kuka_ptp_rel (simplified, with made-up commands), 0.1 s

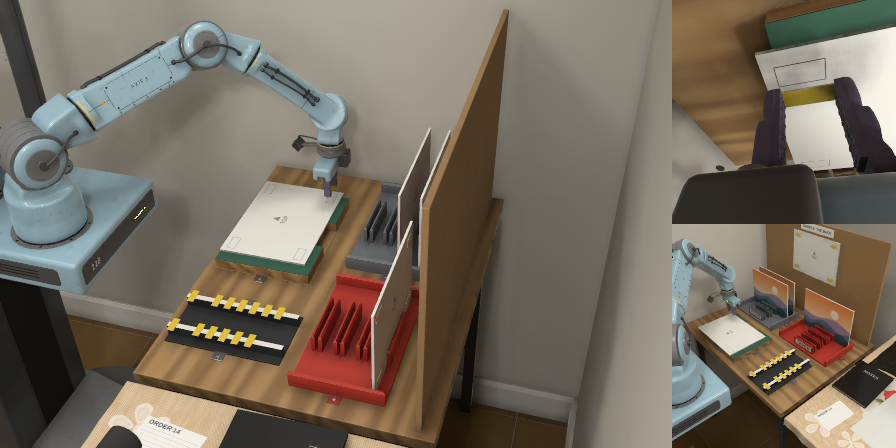R joints -57 70 -27 69 20 57 6, 527 438 70, 0 0 -100, 1 -100 0, 33. Torso joints 581. Base. Camera 1089 -1114 1181, -27 75 -60, 95 31 -4

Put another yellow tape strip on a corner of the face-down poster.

PTP_REL {A1 -0.02, A2 0.14, A3 -0.06, A4 -0.29, A5 -0.06, A6 0.18, A7 0.07}
GRIP(29.5)
